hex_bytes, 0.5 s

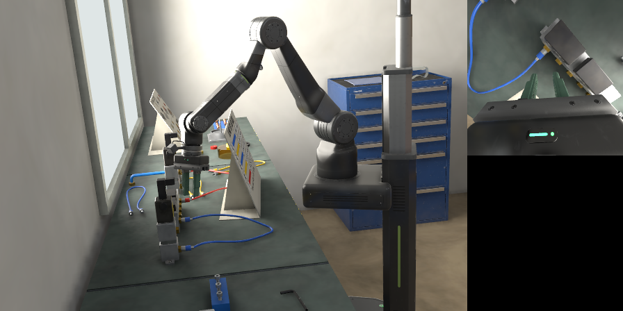R -185 571 1638, -10 97 -21, -83 3 56, 30. Base. Camera 678, -2 27 96, 100 8 0

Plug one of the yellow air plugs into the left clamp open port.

36DAC86BA8D88213EABA8800800800
